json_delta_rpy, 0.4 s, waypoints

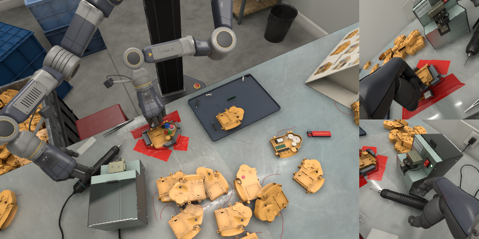R 561 -436 83, -23 20 -95, 85 51 -10, 60, tips 15 10 124, 23 84 125, 6 85 125, -10 40 66, -21 39 60. L 468 -191 48, 14 1 -99, -98 -12 -14, 0, tips 21 -42 81, 19 -40 121, 6 -43 75, -10 -40 66, -22 -39 60. Base. Camera 884 -177 738, -50 11 -86, 28 96 -4

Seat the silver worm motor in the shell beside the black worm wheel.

{"right": {"position": {"x": 1.0, "y": 0.6, "z": -0.3}, "rotation": {"roll": 0.0, "pitch": 0.1, "yaw": 0.0}, "thumb": {"thumb_x": 0.2, "thumb_y": 0.2, "thumb_z": 0.0}, "index": {"index_x": 0.5, "index_y": 0.8, "index_z": -0.3}, "middle": {"middle_x": 0.0, "middle_y": 0.2, "middle_z": 0.0}, "ring": {"ring_x": 0.0, "ring_y": 0.0, "ring_z": 0.1}, "little": {"little_x": 0.5, "little_y": 0.3, "little_z": -0.2}}, "left": {"position": {"x": 0.5, "y": 0.5, "z": -4.7}, "rotation": {"roll": 0.1, "pitch": 0.0, "yaw": 0.0}, "thumb": {"thumb_x": 0.8, "thumb_y": -1.6, "thumb_z": -0.7}, "index": {"index_x": -0.8, "index_y": -6.1, "index_z": 2.6}, "middle": {"middle_x": 0.0, "middle_y": 0.0, "middle_z": -0.1}, "ring": {"ring_x": -0.5, "ring_y": -0.1, "ring_z": -0.4}, "little": {"little_x": -0.7, "little_y": 0.2, "little_z": 0.7}}, "base": {"forward": 0.5, "left": -0.1, "turn_left": 0.0}}
